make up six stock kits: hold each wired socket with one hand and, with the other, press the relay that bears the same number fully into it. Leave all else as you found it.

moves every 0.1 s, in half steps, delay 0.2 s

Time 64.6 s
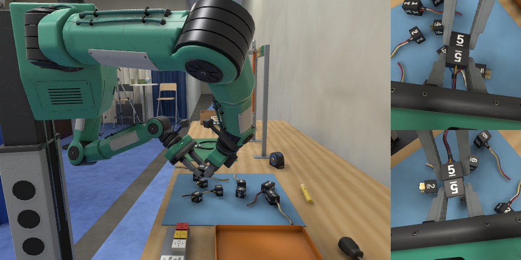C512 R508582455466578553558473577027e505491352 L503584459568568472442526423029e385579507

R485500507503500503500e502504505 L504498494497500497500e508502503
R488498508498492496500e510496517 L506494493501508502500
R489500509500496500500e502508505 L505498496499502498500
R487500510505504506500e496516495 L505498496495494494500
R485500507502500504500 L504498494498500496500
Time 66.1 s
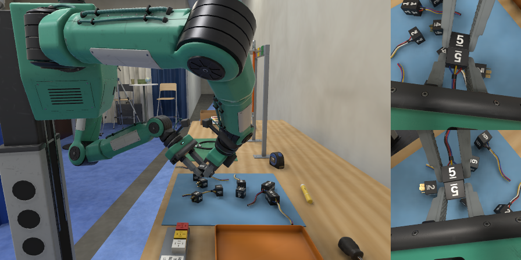C512 R508582456466577554559473576027e504491351 L503584459569567472443526422029e383579506

R498500505499498498500 L501498502501502502500e512502501
R502500499 L497498503503500501500e506500499
R503500497498500496500 L494500505
R505498496 L494498505
hold
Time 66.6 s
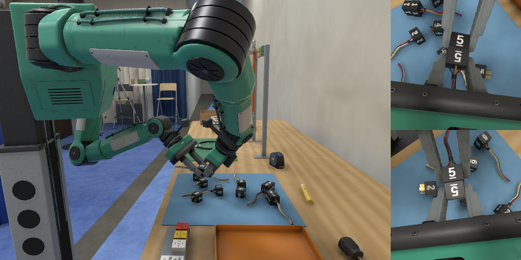C512 R508582456466577554559473576027e504491351 L503584459568567472442526423029e385579507

R505498498497500497500 L494498507502500504500
hold
hold
hold
R498498501500500500500 L492500506
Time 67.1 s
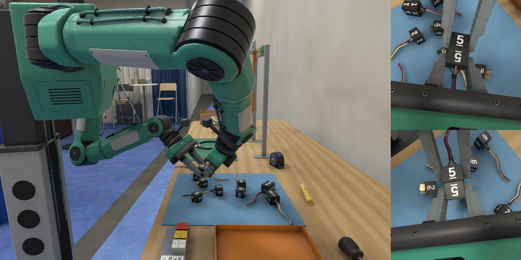C512 R508582456466578553559473576027e505491352 L503584459568568471442526423029e385579507

hold
hold
hold
R498498501500500500500
hold
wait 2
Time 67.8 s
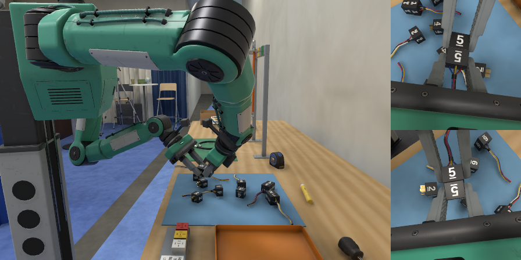C512 R507582456466577554559473576027e505491352 L503584459567568472442526423029e385579507

hold
R498498501
hold
hold
hold
R498498501500500500519
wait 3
R501494497499500498500 L502494505
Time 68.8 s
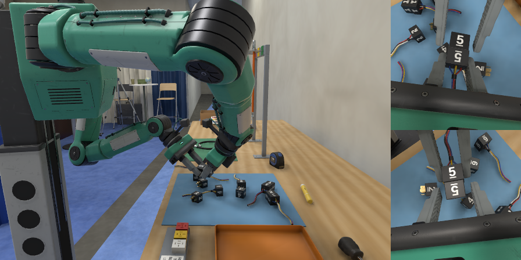C512 R507582456466577554559473576046e504491351 L503584459567569472442526423029e385579507

R512484488496500495500 L511490519
R519472478496498495500 L527488532496504502500
R520460471498496496497 L548488540492506506500e566514530
R511458466497488499495 L572494553491506509500e589514532
R499472474494474501500 L591494551488506508500e603508528
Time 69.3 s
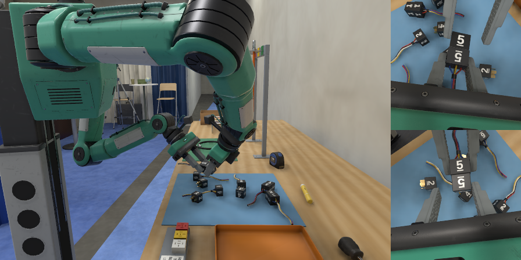C512 R511577453468579552558472577043e503487349 L508583464565569468438523425030e392581511

R493488490493466499500 L594498548489508509500e607502533
R488498499493462499500 L595502550489508509500e608496535
R487502499493462499500 L594504548490510507500e602490533
R487504499493462499500 L594510543490510507500e598486533
R485506500493462499503 L593516541488510508500e595480532
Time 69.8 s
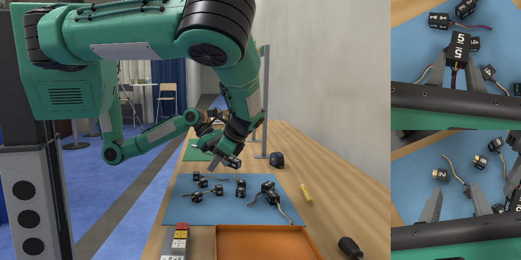C512 R510574449454582535529477593044e506485353 L536583478555570455430509429030e419581519

R486508502492464497500 L589530541489510509500e588476531
R486510502492464497500 L575544534490508507500e570478523
R484510503492464497500 L545562522e534488513
R482512504493464499500 L518570510e506498504
R482512504493462499500 L502562504e496502500
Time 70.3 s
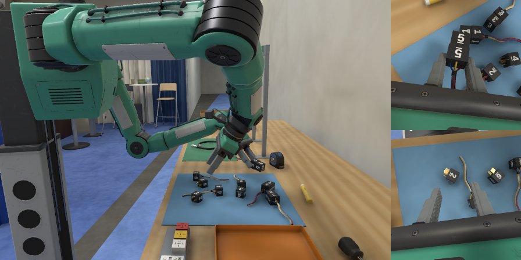C512 R507577449449584515500483599047e511485364 L554594485547570446425499433029e438576526

R484516503492462497500 L496546502e496502500
R485516507492464497500 L496526502
R485516507493464499500 L498512501500500500513
R485516505493464499500
R486516504492464497500
